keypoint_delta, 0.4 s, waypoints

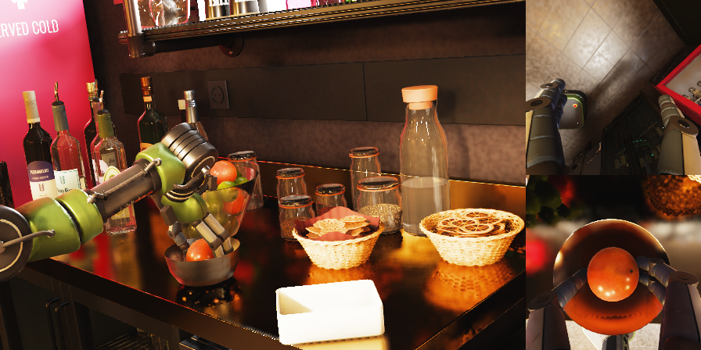R -148 395 1165, 22 94 26, 77 0 -64, 63, tips 0 -42 145, 12 38 147, -12 39 147. L -1338 306 1275, -6 100 8, 17 -7 98, 126, tips 0 75 145, 12 -74 147, -12 -74 147. Camera 440, -2 21 98, 99 11 0

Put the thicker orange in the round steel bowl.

R500490500487500511512500491t500491500i500511500m500510500 L500500500500499500500500500
